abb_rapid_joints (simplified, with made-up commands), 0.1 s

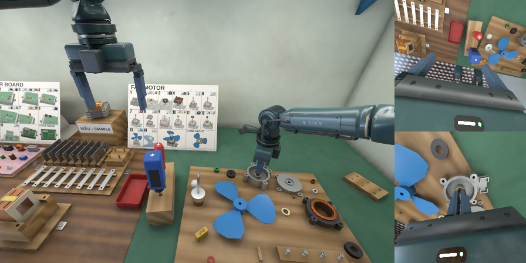R joints 101 29 -119 75 -74 71 -24, 553 -195 63, 0 -1 -100, 91 -41 0, 4. L joints 137 36 -116 87 126 -97 44, 459 205 346, 0 0 -100, 0 -100 0, 110. Torso joints 347. Base. Camera 118 4 496, 84 4 -54, 5 -100 0
T_ROB_R: MoveAbsJ [101.4,28.9,-119.3,75.3,-73.9,70.6,-24.5], v10, fine, tool0;
T_ROB_R: g_MoveTo 4.4;
T_ROB_L: MoveAbsJ [136.8,36.5,-115.9,86.7,125.8,-97.2,44.0], v10, fine, tool0;
T_ROB_L: g_MoveTo 110.0;
Set_torso [346.8];
Set_base [0.0,0.0,0.0];

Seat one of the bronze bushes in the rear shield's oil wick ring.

T_ROB_R: MoveAbsJ [101.0,28.8,-119.4,75.2,-74.1,70.2,-24.4], v20, fine, tool0;
T_ROB_R: g_MoveTo 7.2;
